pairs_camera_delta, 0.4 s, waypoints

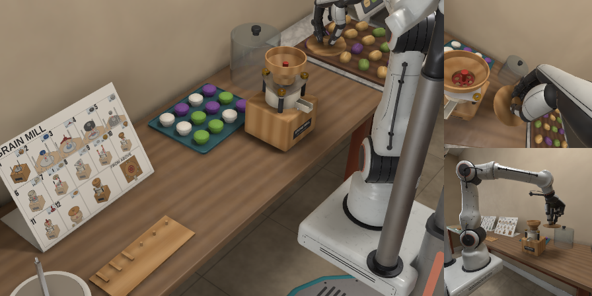R 330 -347 1981, -1 77 64, -63 -50 60, 15, tips 22 48 176, 33 84 178, 8 84 177, -14 60 80, -31 60 72. Base. Camera 1275, 1 -78 -63

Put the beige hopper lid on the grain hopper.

position x=-39 y=-36 z=-68 rotation rx=-0.4 ry=+0.0 rz=-0.1 grip=-15 thumb thumb_x=+2 thumb_y=+21 thumb_z=-7 index index_x=-2 index_y=-12 index_z=-4 middle middle_x=+0 middle_y=-9 middle_z=-4 ring ring_x=+0 ring_y=+0 ring_z=+0 little little_x=+1 little_y=+0 little_z=+0 | base forward=+0 left=+0 turn_left=+0.0
